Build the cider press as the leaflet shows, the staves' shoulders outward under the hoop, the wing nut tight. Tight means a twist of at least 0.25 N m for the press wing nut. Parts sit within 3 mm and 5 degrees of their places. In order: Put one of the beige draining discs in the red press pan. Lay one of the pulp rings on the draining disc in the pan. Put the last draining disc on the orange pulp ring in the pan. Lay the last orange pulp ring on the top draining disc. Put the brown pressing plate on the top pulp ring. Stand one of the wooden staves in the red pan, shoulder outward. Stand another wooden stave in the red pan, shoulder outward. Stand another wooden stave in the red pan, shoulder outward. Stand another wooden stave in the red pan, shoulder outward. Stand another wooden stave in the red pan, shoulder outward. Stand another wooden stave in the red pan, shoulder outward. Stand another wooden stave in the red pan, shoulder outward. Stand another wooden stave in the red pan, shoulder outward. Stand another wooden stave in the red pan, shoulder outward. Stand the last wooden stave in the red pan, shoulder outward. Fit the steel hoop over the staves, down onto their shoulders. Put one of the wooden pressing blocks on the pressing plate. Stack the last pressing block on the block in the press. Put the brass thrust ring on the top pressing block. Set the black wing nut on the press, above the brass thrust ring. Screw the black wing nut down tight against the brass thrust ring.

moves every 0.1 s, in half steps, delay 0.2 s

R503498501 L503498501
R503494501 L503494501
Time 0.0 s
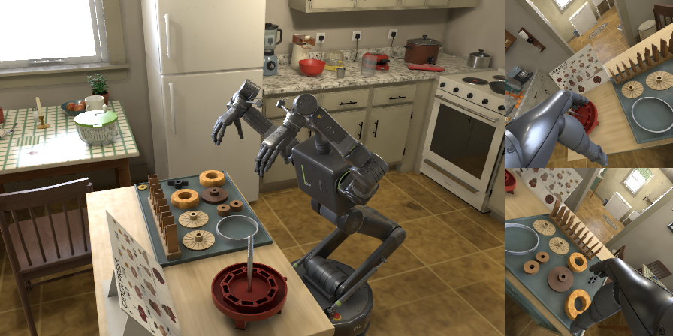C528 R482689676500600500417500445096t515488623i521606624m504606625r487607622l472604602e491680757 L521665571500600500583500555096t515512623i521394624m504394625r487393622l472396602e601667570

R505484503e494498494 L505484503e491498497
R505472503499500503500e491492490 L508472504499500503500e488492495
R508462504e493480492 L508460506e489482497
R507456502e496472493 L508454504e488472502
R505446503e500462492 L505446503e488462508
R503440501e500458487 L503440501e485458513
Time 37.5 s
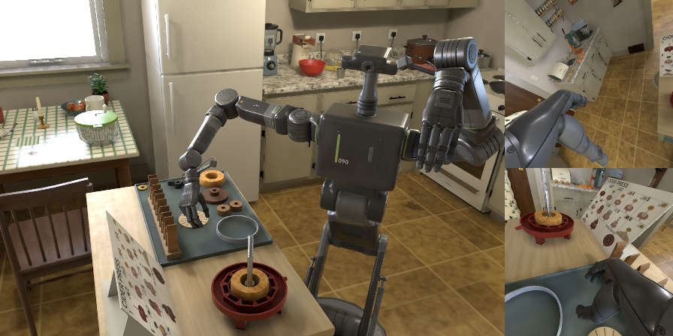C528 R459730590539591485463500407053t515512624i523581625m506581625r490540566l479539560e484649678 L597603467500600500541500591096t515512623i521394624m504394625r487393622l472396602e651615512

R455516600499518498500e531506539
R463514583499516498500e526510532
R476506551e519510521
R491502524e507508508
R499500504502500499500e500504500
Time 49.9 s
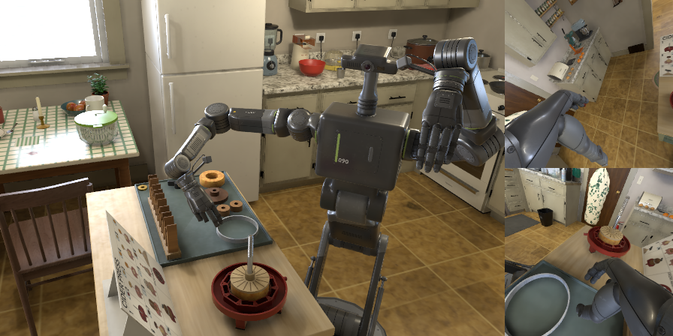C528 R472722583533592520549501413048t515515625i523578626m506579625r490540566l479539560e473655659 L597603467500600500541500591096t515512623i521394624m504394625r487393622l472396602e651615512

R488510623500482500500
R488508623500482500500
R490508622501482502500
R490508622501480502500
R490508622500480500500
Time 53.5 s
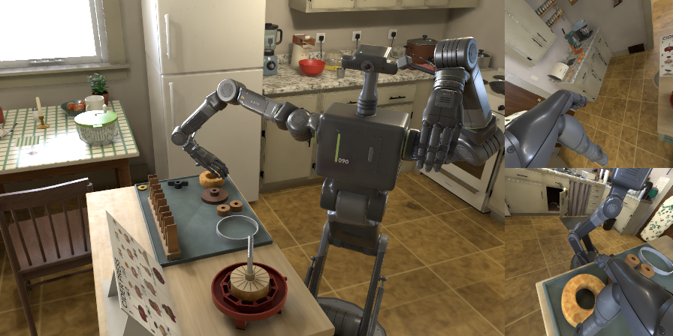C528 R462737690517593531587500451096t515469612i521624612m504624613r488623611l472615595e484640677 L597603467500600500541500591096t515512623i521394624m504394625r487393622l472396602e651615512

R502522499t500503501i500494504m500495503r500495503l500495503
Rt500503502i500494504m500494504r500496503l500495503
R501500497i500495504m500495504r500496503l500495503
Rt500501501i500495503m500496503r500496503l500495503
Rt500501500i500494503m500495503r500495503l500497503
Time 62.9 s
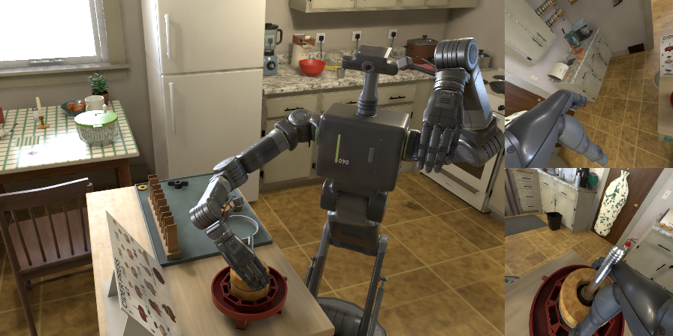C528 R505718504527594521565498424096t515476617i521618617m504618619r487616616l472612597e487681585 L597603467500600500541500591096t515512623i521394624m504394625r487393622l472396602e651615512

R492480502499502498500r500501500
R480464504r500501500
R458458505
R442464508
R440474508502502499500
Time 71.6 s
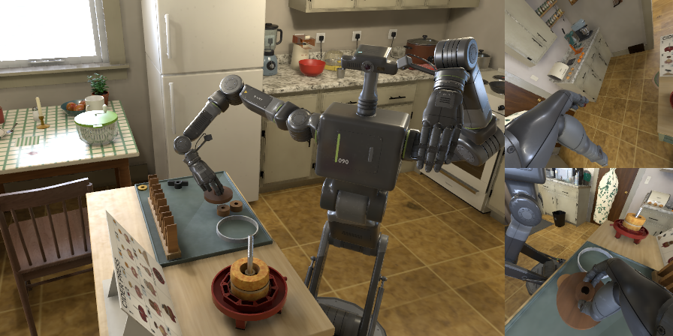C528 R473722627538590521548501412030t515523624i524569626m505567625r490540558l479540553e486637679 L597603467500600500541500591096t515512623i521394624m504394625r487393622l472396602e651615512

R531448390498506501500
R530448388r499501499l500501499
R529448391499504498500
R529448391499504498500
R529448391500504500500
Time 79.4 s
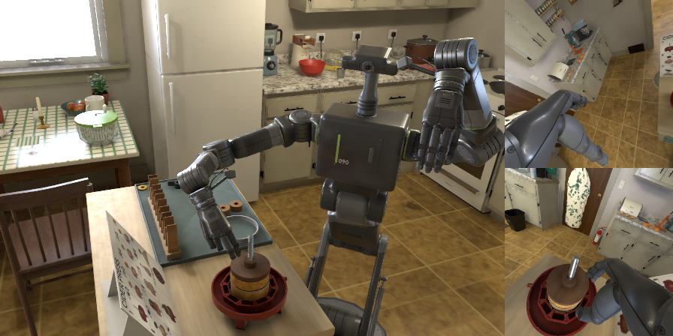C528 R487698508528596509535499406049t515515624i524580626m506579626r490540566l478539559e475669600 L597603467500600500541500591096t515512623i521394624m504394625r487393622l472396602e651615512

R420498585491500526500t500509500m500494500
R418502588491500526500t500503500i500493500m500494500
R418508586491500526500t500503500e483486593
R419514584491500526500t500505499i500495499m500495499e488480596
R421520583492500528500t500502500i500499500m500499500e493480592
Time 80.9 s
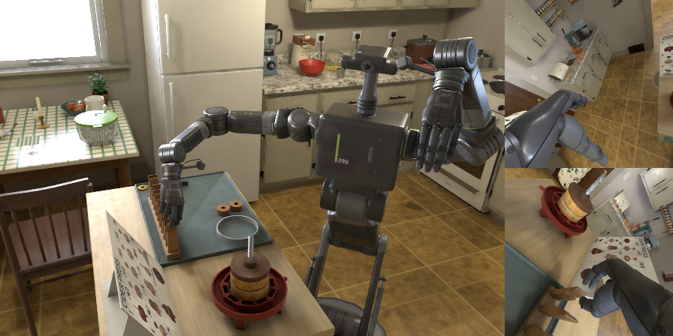C528 R439710556475597491535500406022t515528625i524565625m506566625r490540566l478539559e471659652 L597603467500600500541500591096t515512623i521394624m504394625r487393622l472396602e651615512

R503514501t500504500i500497500m500497500
R501532502500498500500t500506500i500495500m500495500
R501542502i500495500
R502534499t500505500i500495500m500495500
R504520499t500505500i500495500m500495500
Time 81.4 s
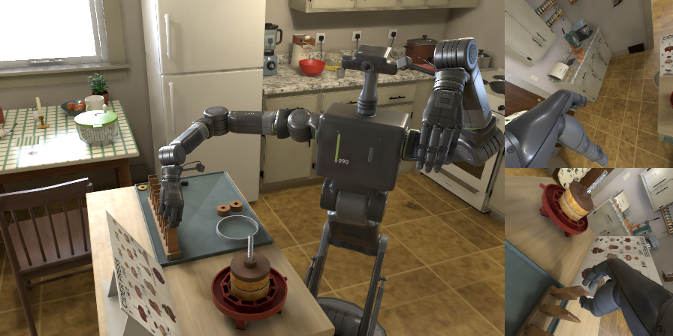C528 R438715556476597491536500407015t515532625i524562626m506562625r490540566l478539559e471660651 L597603467500600500541500591096t515512623i521394624m504394625r487393622l472396602e651615512

Rt500505500i500495500m500495500
R503498501t500505500i500494500m500495500
Rt500502499i500498499m500499499
Rt501510496i499496498m500497498r500500499l501500499
Rt502519492i498493496m500494496r500500497l501500497
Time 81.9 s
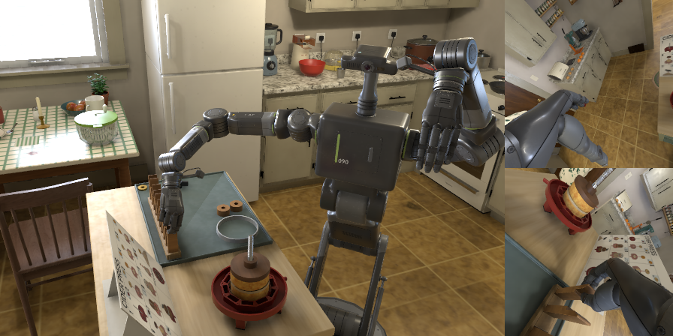C528 R438719556476597491536500407005t515536625i524556626m506556626r490540566l478539559e471661651 L597603467500600500541500591096t515512623i521394624m504394625r487393622l472396602e651615512

Rt502523491i497490496m499491496
Rt502521492i497489496r500500497
Rt502520492m499490496r500500497l500500498
Rm500490495l501500498
Rr500500497l501501498
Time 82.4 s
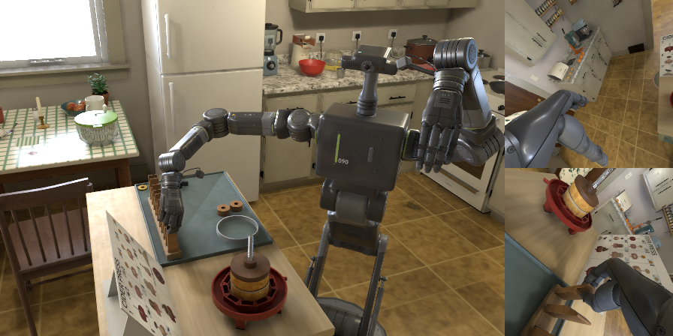C528 R438719556476597491536500407002t515539624i523557626m505556625r490540562l479540556e471661651 L597603467500600500541500591096t515512623i521394624m504394625r487393622l472396602e651615512

R503494501m500491495r500501497l500501498
hold
Rr500501497l500500498
hold
Rr500501498l500501498
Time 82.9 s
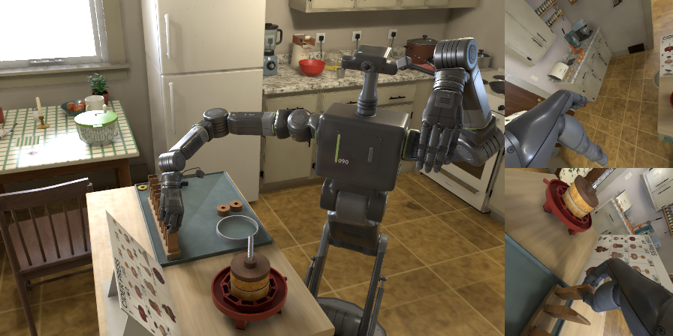C528 R438718556476597491536500407002t515539624i523556626m506556625r490540559l479541553e471661651 L597603467500600500541500591096t515512623i521394624m504394625r487393622l472396602e651615512

hold
R503484501
R503464501r499502499
R509442495500496500500
R518434484497488497500
R532430467496478493500
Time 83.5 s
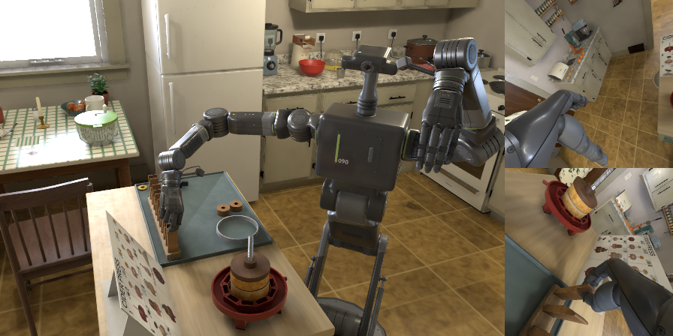C528 R438713556476597491537500407002t515539624i523556626m506556625r490543556l478542551e471660651 L597603467500600500541500591096t515512623i521394624m504394625r487393622l472396602e651615512

R546432452493470490500
R556438439492464488500
R563452432492460488500e492520425
R567468427494460487500
R571482424495460485500
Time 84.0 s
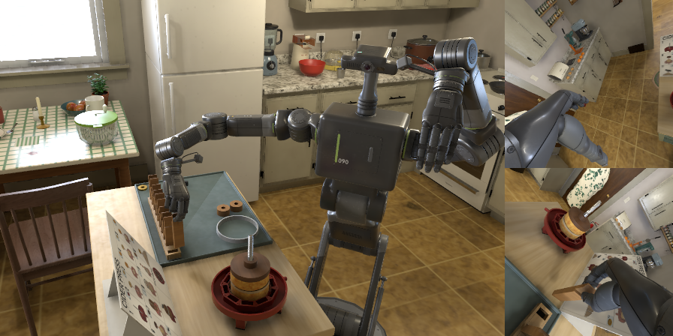C528 R448700545486597482555492417002t515539624i523556626m506556625r490543556l478542551e469664640 L597603467500600500541500591096t515512623i521394624m504394625r487393622l472396602e651615512

R574492423495460485500
R574496421495460485500
R574498421497460484500
R573498419499462484500
R569498424500464485500
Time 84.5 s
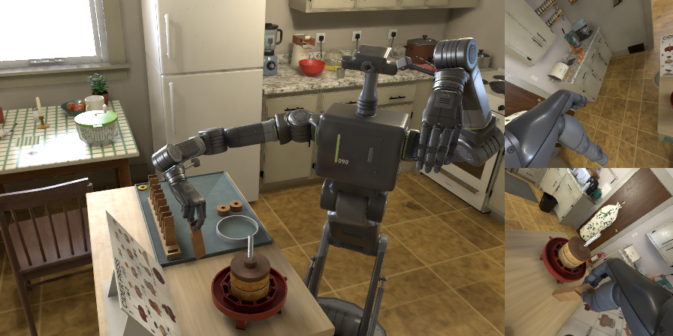C528 R465697526505597476578481440002t515539624i523556626m506556625r490543556l478542551e471669615 L597603467500600500541500591096t515512623i521394624m504394625r487393622l472396602e651615512

R558496436499470490500
R541496456500478494500
R523496480
hold
hold
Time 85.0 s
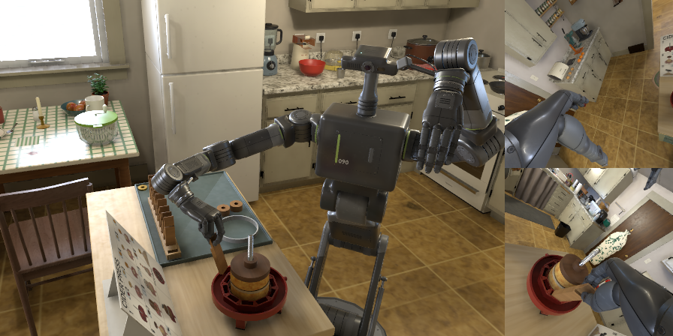C528 R478697510520596479588473462002t515539624i523556626m506556625r490543556l478542551e478669594 L597603467500600500541500591096t515512623i521394624m504394625r487393622l472396602e651615512

hold
hold
hold
R502498499
R502500499
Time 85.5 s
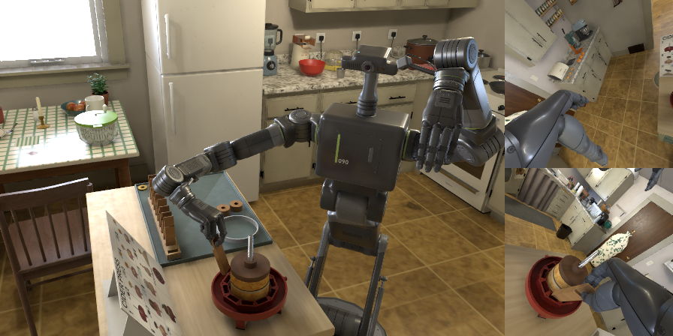C528 R478697510520596479588473462002t515539624i523556626m506556625r490543556l478542551e478669594 L597603467500600500541500591096t515512623i521394624m504394625r487393622l472396602e651615512

hold
hold
hold
R505506503498496494500
R507514502500494492500
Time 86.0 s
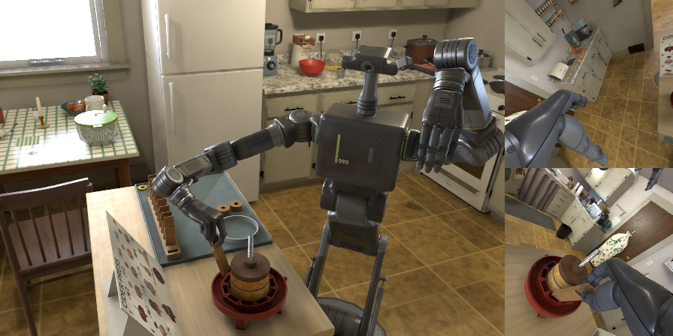C528 R478697510520596479588473462002t515539624i523556626m506556625r490543556l478542551e478669594 L597603467500600500541500591096t515512623i521394624m504394625r487393622l472396602e651615512

R508520500500494492500e509500487
R508516500e505500494
R506512500
R504510501
R503506501
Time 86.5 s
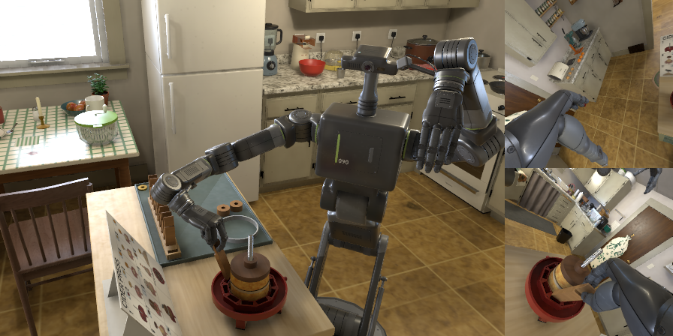C528 R480702510525594479588469465002t515539624i523556626m506556625r490543556l478542551e479670592 L597603467500600500541500591096t515512623i521394624m504394625r487393622l472396602e651615512

R501506502
R496502499t502519493
R493500498
R491498497
R493498498499500504500
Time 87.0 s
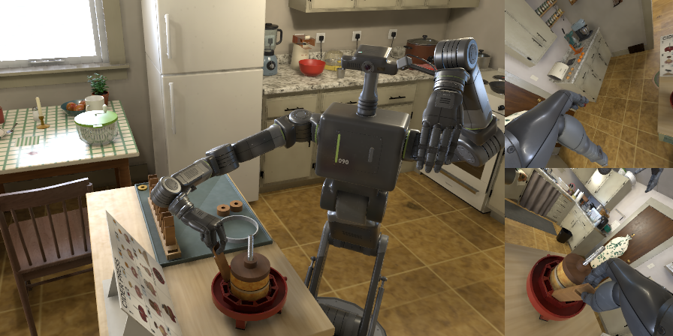C528 R478703509525594479588468465002t515538624i523556626m506556625r490543556l478542551e480670591 L597603467500600500541500591096t515512623i521394624m504394625r487393622l472396602e651615512

R508496500498502513500
R528496502497504524500
R540498507497504532500
R544498507497502532500
R542500506496500528500
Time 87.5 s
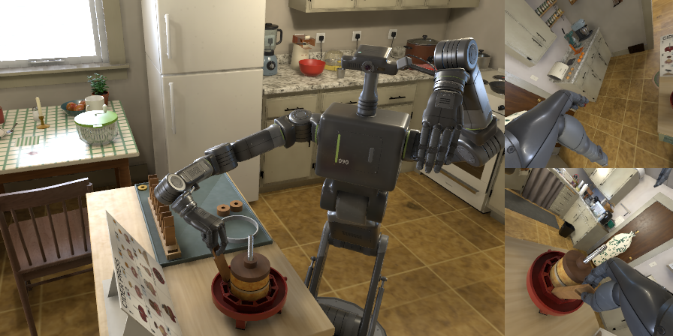C528 R481703509512597478591480463003t515538624i523556626m506556625r490543556l478542551e478671596 L597603467500600500541500591096t515512623i521394624m504394625r487393622l472396602e651615512

R537504505497500524500
R526510504497500518500
R516514505
R508514504499500503500
R505512503
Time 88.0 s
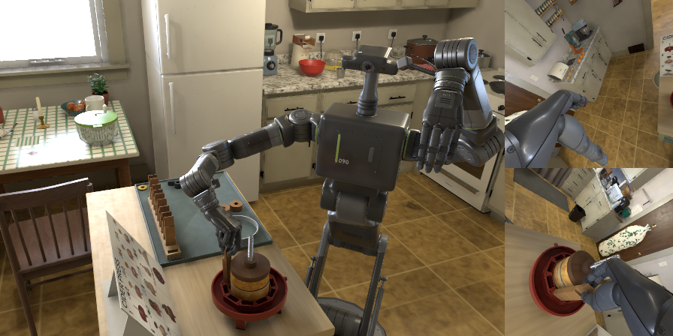C528 R488706510494597476593496463002t515538624i523556626m506556625r490543556l478542551e476672602 L597603467500600500541500591096t515512623i521394624m504394625r487393622l472396602e651615512

hold
R504500501500500500500
hold
hold
hold
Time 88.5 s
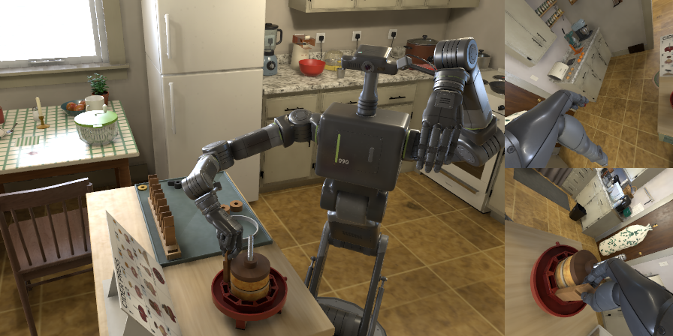C528 R488707510494597476593497463002t515538624i523556626m506556625r490543556l478542551e476673602 L597603467500600500541500591096t515512623i521394624m504394625r487393622l472396602e651615512

R501500502t501510497i499494498m500496498
Rt500499500i500499500m500499500
Ri500501500m500501500
Rt500499500i500502500m500502500
Rt500499500i500503500m500503500
Rt500498500i500503500m500503500
R503498501t500492500i500507500m500508500r500499504l501498502
R503492503m500506500l501497503
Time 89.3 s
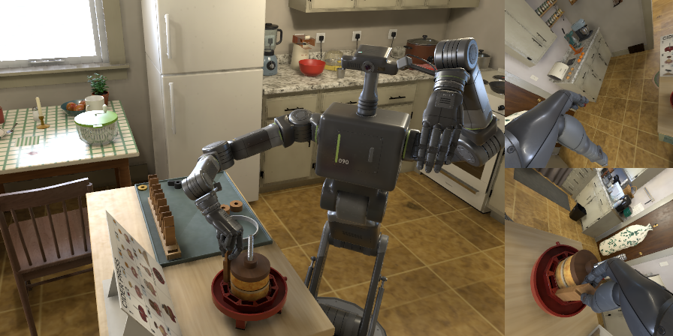C528 R488708510494597476593497463009t515536625i523560626m506559625r490543556l478542551e476673602 L597603467500600500541500591096t515512623i521394624m504394625r487393622l472396602e651615512

R505470509500502500500r500498507l500498505
R509440516500506500500l500499504
R514418538501518502500r500501503e479468540
R514414560499528503500r500500502l501500502e471462568
R487442579499534503500r500500502l501500502e470470593
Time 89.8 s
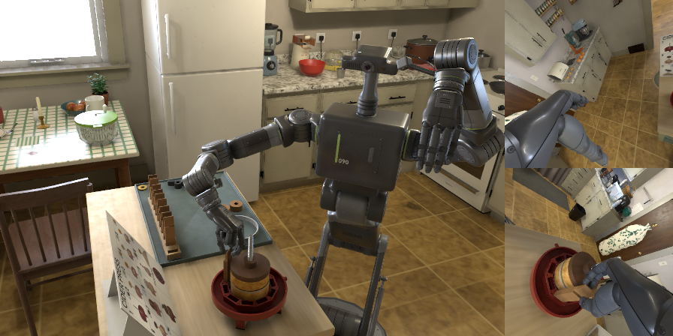C528 R489699513493597477591497459022t515528625i523566626m506565625r490541563l478539557e474670605 L597603467500600500541500591096t515512623i521394624m504394625r487393622l472396602e651615512

R453478584500534500500e477480603
R423512582500534500500l500500502
R412526575500532500500r500499501
R411534571501530502500
R413532571501530502500
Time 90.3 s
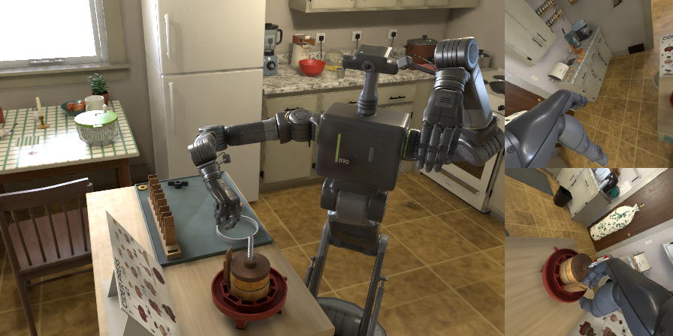C528 R477694532485597479576497435022t515528625i523566626m506565625r490541565l478539559e469664630 L597603467500600500541500591096t515512623i521394624m504394625r487393622l472396602e651615512

R414532573501530502500
R412530575501530502500
R410532574501530502500
R411532571501530502500
R411532571501530502500
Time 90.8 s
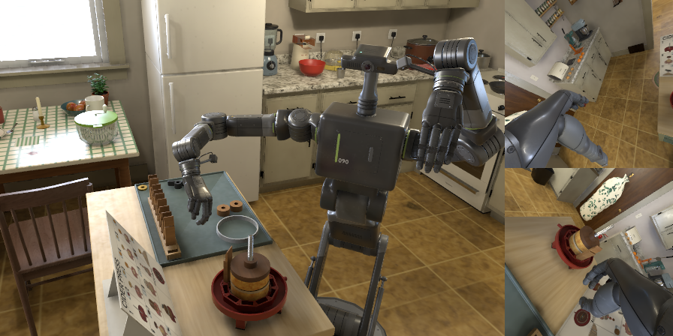C528 R455702550480597484557498418022t515528625i523566626m506565625r490540566l478539560e471659649 L597603467500600500541500591096t515512623i521394624m504394625r487393622l472396602e651615512

R415530570501530502500
R427526560501526502500
R445520546503520501500
R470510526
R489502512501504502500
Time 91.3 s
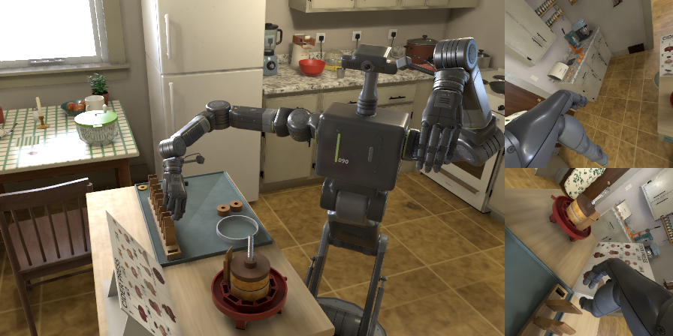C528 R436710566476597490537499407022t515528625i523566626m506565625r490540566l478539560e473654658 L597603467500600500541500591096t515512623i521394624m504394625r487393622l472396602e651615512

hold
hold
hold
hold
R504514499t500504500i501496500m500498501
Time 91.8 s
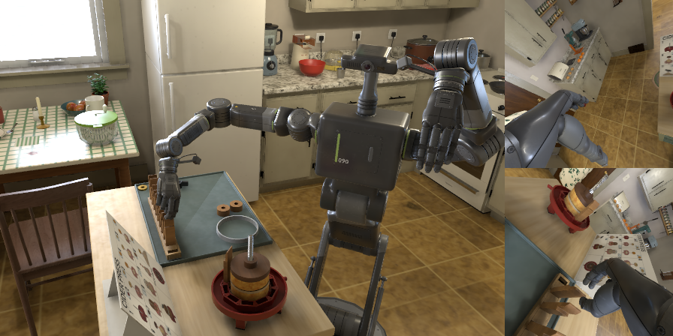C528 R434711567475596490536500407022t515528625i523566626m506565625r490540566l478539560e474654659 L597603467500600500541500591096t515512623i521394624m504394625r487393622l472396602e651615512

R504530499502502499500t500506500i501494500m500496501
R504540501i500493500m500495500
R503534501t500506500i500493500m500494500
R503520501t500505500i500493500m500494500
Rt500505500i500493500m500494500
Rt500501499i500497499m500494499
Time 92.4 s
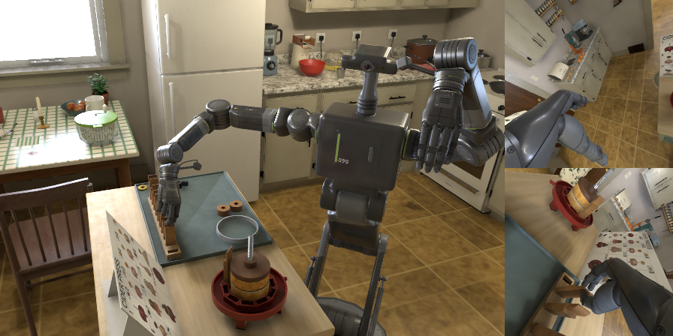C528 R434718567475597491535501406008t515535625i524557626m506559626r490540566l478539560e473655658 L597603467500600500541500591096t515512623i521394624m504394625r487393622l472396602e651615512

Rt500503499i499497499m500498499
Rt501512497i498493498m500496498r500500499l501500499
Rt502520493i498490496m499494496r500500497l501500497
Rt503525490i497487495m499490495
Rr500500497
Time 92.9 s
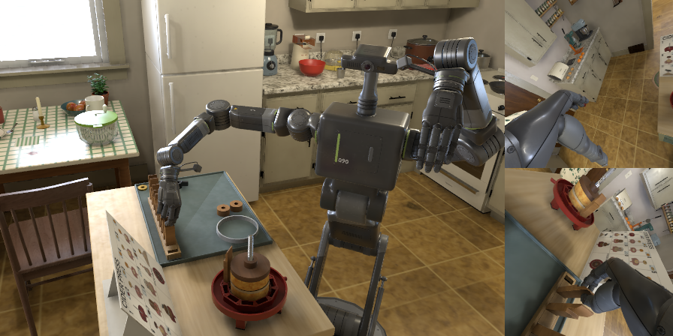C528 R435718567475597491535501406004t514536625i524555627m507556626r490540565l479539559e473655658 L597603467500600500541500591096t515512623i521394624m504394625r487393622l472396602e651615512

Rt503523491r500500497l501501497
Rt503522491
Rr500500497
R503496501r500501497l500500498
hold
Ri496487494r500501497l500500498
